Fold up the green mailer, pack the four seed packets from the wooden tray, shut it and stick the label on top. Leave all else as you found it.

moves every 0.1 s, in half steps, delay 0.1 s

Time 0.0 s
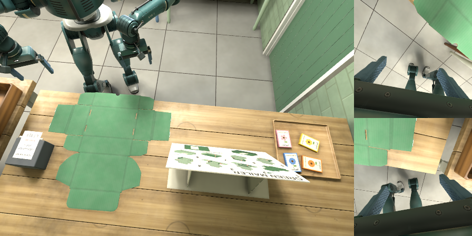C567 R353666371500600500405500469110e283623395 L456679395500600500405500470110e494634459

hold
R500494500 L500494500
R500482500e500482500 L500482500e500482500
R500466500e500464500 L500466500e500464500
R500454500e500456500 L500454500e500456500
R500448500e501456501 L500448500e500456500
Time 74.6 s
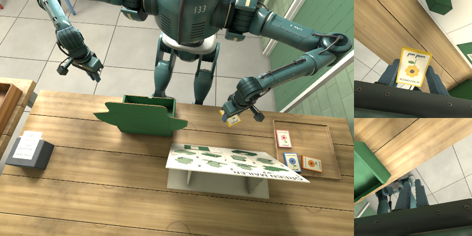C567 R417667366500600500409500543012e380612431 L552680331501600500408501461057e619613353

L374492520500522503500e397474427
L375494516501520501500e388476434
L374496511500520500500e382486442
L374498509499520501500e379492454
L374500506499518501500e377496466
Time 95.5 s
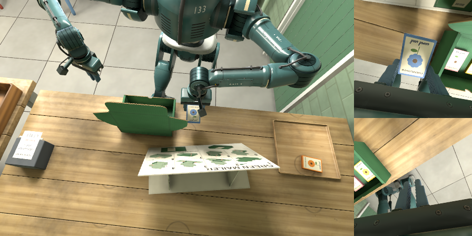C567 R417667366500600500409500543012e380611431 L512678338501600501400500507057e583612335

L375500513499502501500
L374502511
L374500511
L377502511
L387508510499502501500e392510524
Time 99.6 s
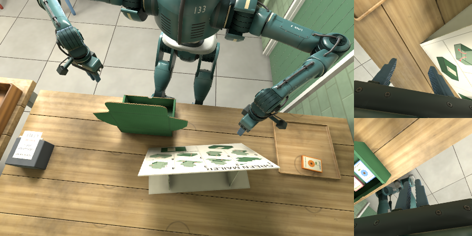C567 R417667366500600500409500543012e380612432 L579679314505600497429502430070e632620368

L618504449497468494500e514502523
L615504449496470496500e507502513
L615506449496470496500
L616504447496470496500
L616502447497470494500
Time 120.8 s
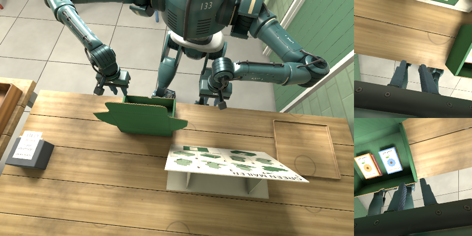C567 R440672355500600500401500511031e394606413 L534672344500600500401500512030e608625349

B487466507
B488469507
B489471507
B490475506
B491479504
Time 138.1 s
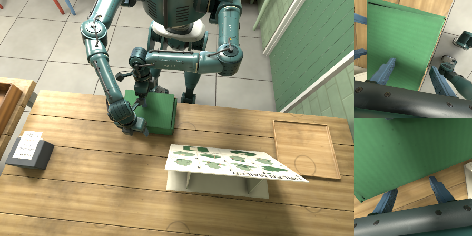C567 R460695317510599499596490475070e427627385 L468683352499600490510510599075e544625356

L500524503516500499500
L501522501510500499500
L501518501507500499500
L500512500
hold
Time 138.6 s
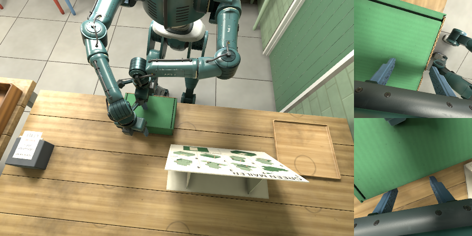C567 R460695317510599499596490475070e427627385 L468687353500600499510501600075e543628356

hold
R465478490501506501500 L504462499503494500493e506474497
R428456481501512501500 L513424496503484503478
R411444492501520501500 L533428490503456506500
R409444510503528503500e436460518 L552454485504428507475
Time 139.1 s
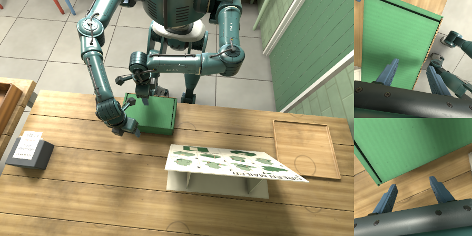C567 R447687315509600499594491466070e421623387 L472675352498600500493500600054e548623355

R408446515501532501500e430456523 L565470481506414511500
R406450516499532499497e428466529 L571476481506408511476
R402460515493536496500e419470540 L574476478506404511500
R397470512486540494493 L572474477506402511479
R392484510477542491500 L571476478506404511500
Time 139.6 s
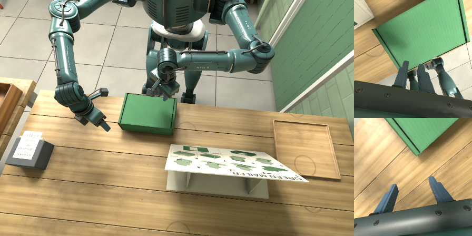C567 R420674319510599491577486438063e399614397 L491668346486599498419490558012e572621358

R387494507470544487496 L570478479506408511488
R384498507466546486500e409504584 L548484486504436507500e554492523
R383500509463548485496e419508588 L527492490503464503500e527490513
R381500507462548484500e431514587 L510498496501484501500
R381502507463548483495e445518581
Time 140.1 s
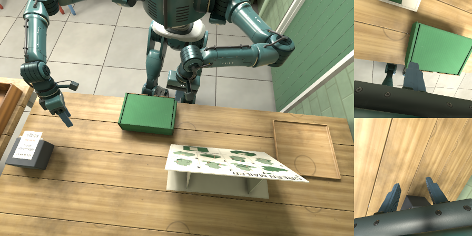C567 R385674322510586451535451420051e376616421 L502664342482598493402482509000e585619363

R380500509463548483500
R377498511463548485496
R378496510463548485500
R388498509466544486500
R431498506479526493500e491506525
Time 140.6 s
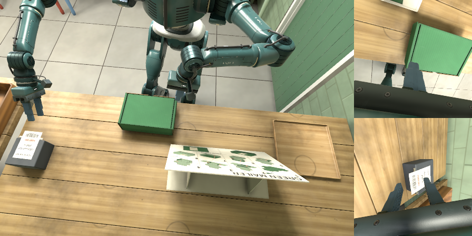C567 R355673325494567426496425433046e367622439 L502664342482598493402483509000e585620363

R477500503493508499500
hold
hold
hold
hold
hold
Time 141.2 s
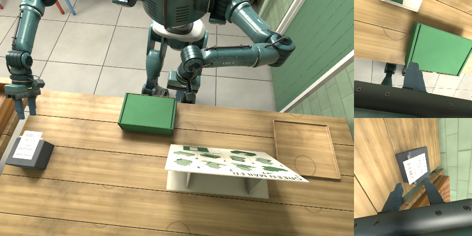C567 R352673325492564424493423436046e367622439 L502664342482598493402483509000e585619363

R501500499
hold
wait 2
R499526484494500500500
R499550467487498501500
R499556462487498501500
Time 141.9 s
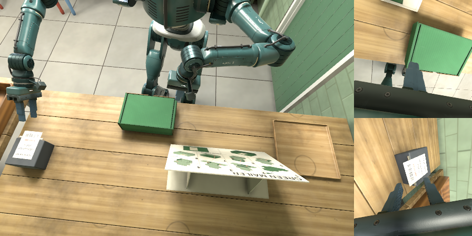C567 R352680320492560420494420440046e368625436 L502664342482598493402483509000e585619363

R496544465487500501500
R498528466
R498512466497500500500
R498504466
R496502470
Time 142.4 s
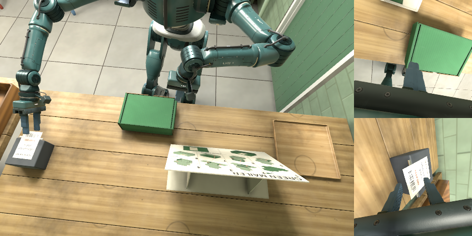C567 R351685312492556418494417444046e372633427 L502664342482598493402483509000e585619363

R497500483
hold
hold
R501498499500500500460
R500500500500500500460
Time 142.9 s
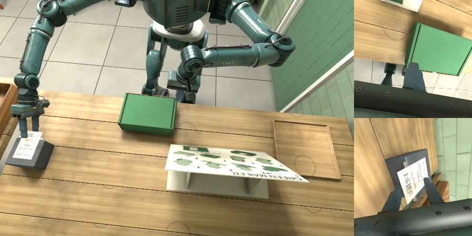C567 R351685309492556418494417444040e374634425 L502664342482598493402483509000e585619363

R500500500500500500460
hold
hold
hold
hold
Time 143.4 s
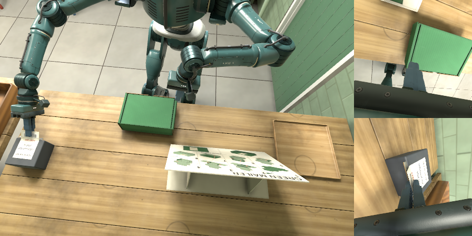C567 R351685309492556418494417444000e374634425 L502664342482598493402483509000e585619363

hold
hold
hold
hold
hold
hold
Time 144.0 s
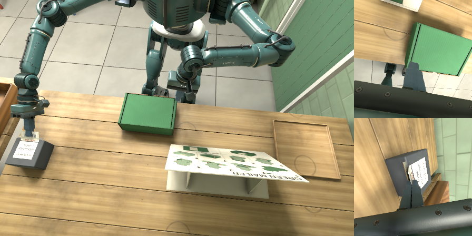C567 R351685309492556418494417444000e374634425 L502664342482598493402483509000e585619363

hold
R500478511 L486502489497500503500
R503454520e483458528 L472504474497498506500
R508444523 L466504471497498508500
R522446520 L466504471496500507500
R548448515 L466504471496500507500
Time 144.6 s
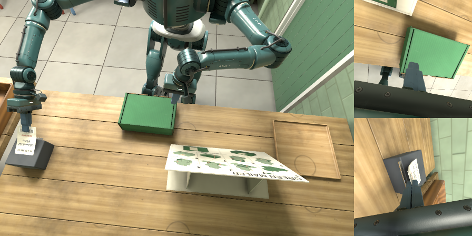C567 R354674314492556418494417444000e370625431 L495665336477597491403478509000e580621361

R572450513 L465504470494498508500
R593458521 L466504469494498508500
R607472532 L466504471497498508500
R616484544 L466504471497498508500
R620492551500498500500 L471504473496500507500
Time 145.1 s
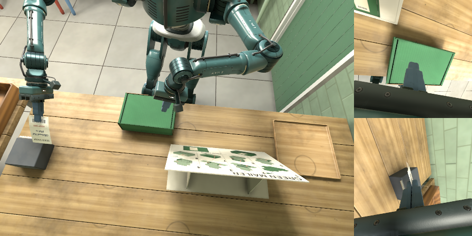C567 R377665320492556418495417444000e367619438 L487666329471595487404472508000e573623358

R623496554 L482502484
R623496554e501500496 L494500494
R624496555e504498484
R624496555499498499500e512500469
R623500551e519500454
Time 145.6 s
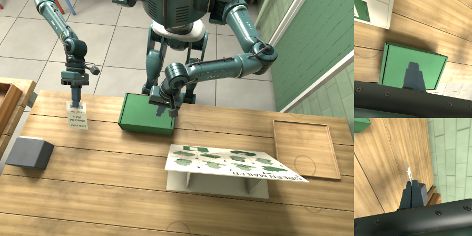C567 R414663336493556417495417445000e368620436 L483666326468594486405469509000e571623358

R620500545 Le500498500
R618502532
R616502518
R612506505
R609506494
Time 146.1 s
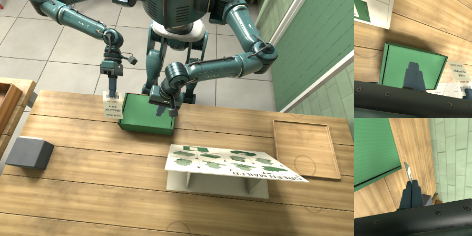C567 R447664343493556417495417445000e381620413 L483666326469594486405470509000e571623358

R603508488e581502417
R592508488
R554504492
R517500497
L499500501
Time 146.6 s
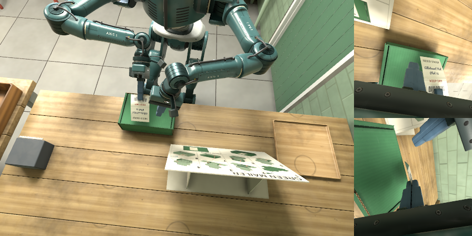C567 R465665341493556417496417444000e397621398 L484666326468594486405469509000e571623358

hold
R500500500500498500500
hold
R500508503500500500500
R503522509500504500500
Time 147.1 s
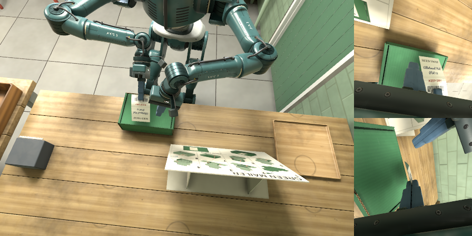C567 R465665341494556417496417444000e396622398 L483666326468594486405469509000e571623358

R506532514 L496504501
R504532518500504500500 L484512504
R503534520 L472522508
R501534521 L460532511
R501534521 L453538512499502501500
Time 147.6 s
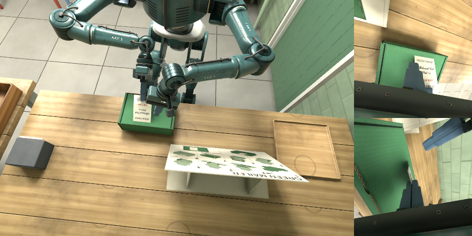C567 R466674345491556417494417445000e398628397 L479670327469594486405470509000e567625357

R501538518e503514497 L452538514e460510494
R501534513e501514499 L453536512
R501526507 L455538514
R501516504 L466538508500502500500
R501506501 L482534504
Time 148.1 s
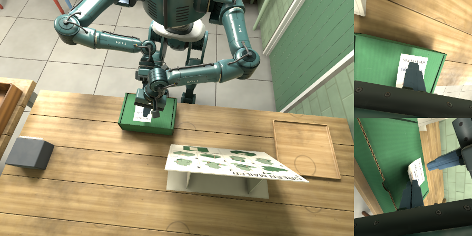C567 R466682349491556417494417445000e399632397 L466681331468594486405469510000e556630356

R501502501500500500510 L493528501
R500500500500500500507 L499520501
R500500500500500500513 L500514500
hold
hold
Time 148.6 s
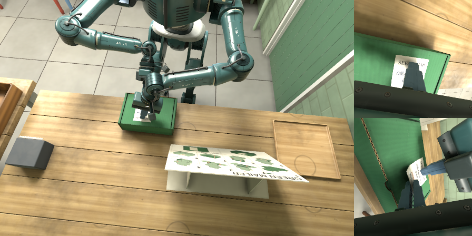C567 R466683349491556417494417445010e399632397 L464686331468594486406469511000e555632356

hold
R501496507
R503492520
R500488528501500499500
R495486532
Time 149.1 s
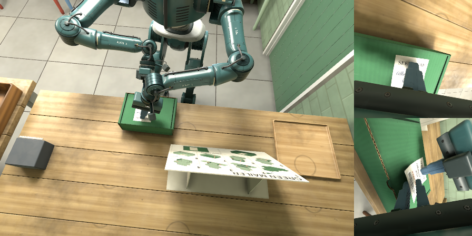C567 R467681353491556418494417444014e399632397 L464686331468594486406469511000e555632356

R480474531507500499510 L501502501
R454456528516500499500 L501490501
R431452518521500499517e426444559 L501484513e503496500
R414462503524500499500 L503488531e511490500
R402472500525500497507 L505498540
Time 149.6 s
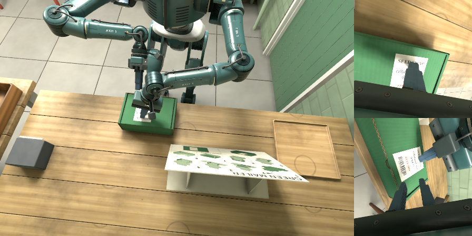C567 R455672359492566425493425435031e384622409 L465683333468594486406469511000e557631356

R397480512525500497500 L504504535
R397484520524500499507 L501506524
R398484524525500497500 L500512511
R405484520524500499505 L500514503
R419488512521500499500 L501514501
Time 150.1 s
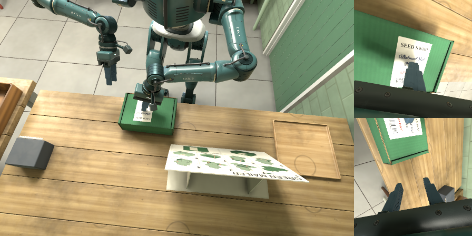C567 R427666364495582443491443418049e367618439 L465685340468594486406469511000e558632356

R445492507514500500500 L501510501
R476496504
L501502501
L501488504
L501480516
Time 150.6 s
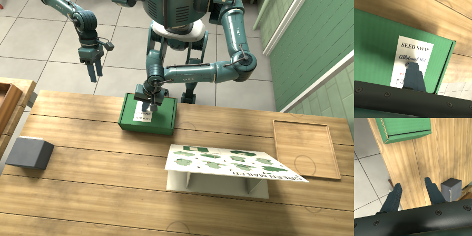C567 R418665366495586450491450414050e366618444 L465686340468594486406469511000e558631356

L502486534
L504500541
L504508535
L503514523
L503520511e500500500
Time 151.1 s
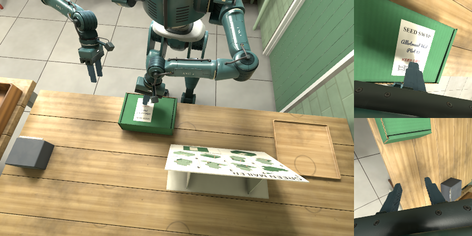C567 R418665366495586450491450414050e366618444 L466684349468594486406469511000e559632356

Re501492499 L500518506e500502500
hold
L501490501
R499502499501500499500 L507454501501500499500
L528434497501500496510
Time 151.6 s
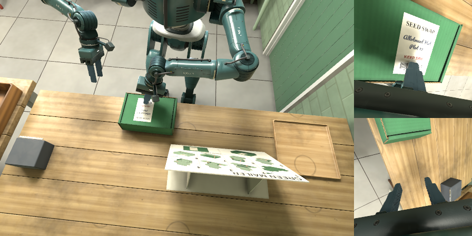C567 R418665366495586450491450414050e366617444 L467684350468594486405469511000e560629356

L561444496503500494500
L588460495504500493521
Re499500501 L600470497504502490500e580476522
L605470495503502489515e579476526
L605472495504502490500e583482533
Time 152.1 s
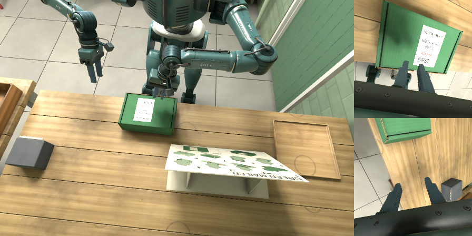C567 R418665365495587450491450414050e366617444 L491670349475596489403476511030e579623360

L608472495506502489513
L608472495504500487500
L599474495504500490510
L586478497504502490500
L559484498
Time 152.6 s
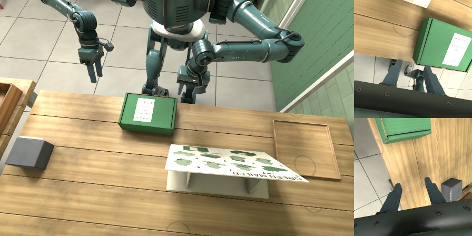C567 R418665365495587450491450414050e366617444 L518663347484598492402485511050e599620371

L525492497
hold
hold
hold
hold
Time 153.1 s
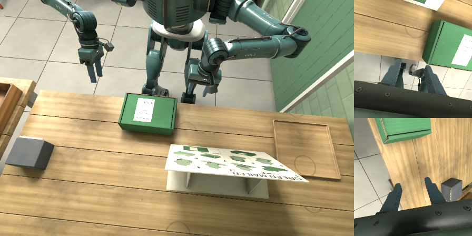C567 R418665365495587450491450414050e366617444 L521662347485599493402486511050e601620373

hold
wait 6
L501500501
hold
L500500500
hold
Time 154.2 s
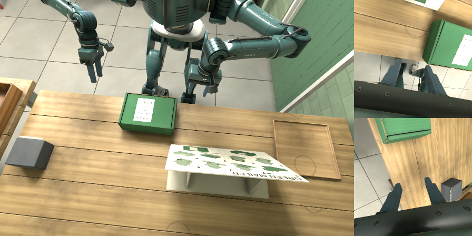C567 R418665365495587450491450414050e366617444 L521662347485599493402486511050e601620373

done
